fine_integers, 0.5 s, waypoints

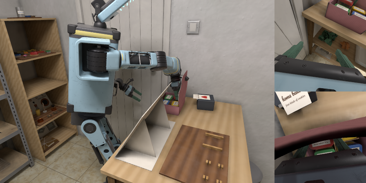R 544 61 877, 18 -11 -98, -56 -83 -1, 81. L 280 231 817, 79 -21 -57, -26 -97 0, 110. Base. Camera 67 -1059 1418, 14 91 -39, 99 -16 -3
54381,6055,87710,29371,-9098,3175,8122,28016,23099,81743,26645,-3481,13854,11000,0,0,0

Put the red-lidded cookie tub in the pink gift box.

54393,6134,86604,29379,-9096,3180,7128,28010,23087,81731,26643,-3502,13888,11000,6,-1,3
